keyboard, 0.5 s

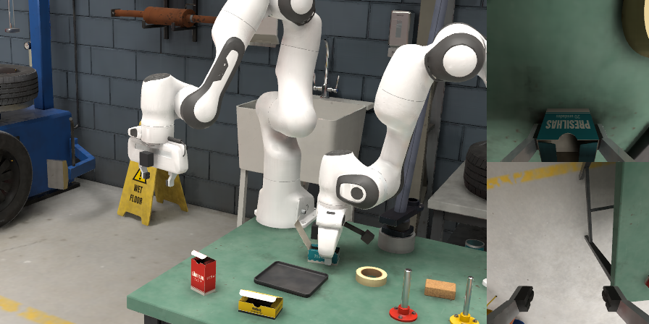R -218 551 1714, 0 100 0, 78 0 -63, 80. L 253 707 1584, 0 100 0, -27 0 -96, 46. Camera 1525, 1 28 96, 100 -3 0

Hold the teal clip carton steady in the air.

R> d67 r42 s52 k28 q13 j1 x4 L> a16 r70 s29 k1 e4 l2 x10
